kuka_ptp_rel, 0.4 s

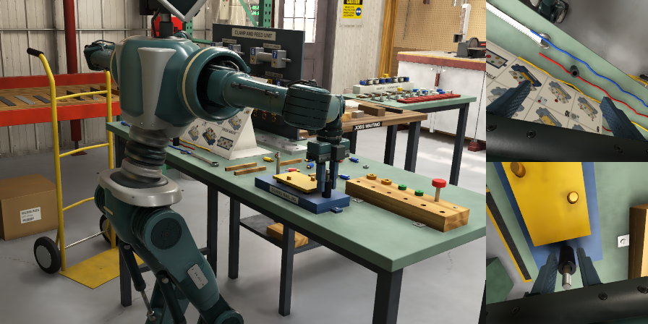R joints 80 93 -91 132 -98 83 -51, 297 -373 59, 0 -3 -100, 100 0 0, 31. L joints 109 94 -93 134 -79 102 -120, 280 361 172, -1 0 -100, -32 95 0, 110. Torso joints 420. Base. Camera -679 -1328 506, 57 77 -28, 81 -59 3

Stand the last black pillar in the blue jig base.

R: PTP_REL {A1 1.63, A2 0.60, A3 2.36, A4 0.61, A5 2.65, A6 3.01, A7 -0.37}
L: PTP_REL {A1 -0.55, A2 2.80, A3 0.01, A4 -0.05, A5 -1.06, A6 0.20, A7 -1.94}
L: GRIP(65.6)
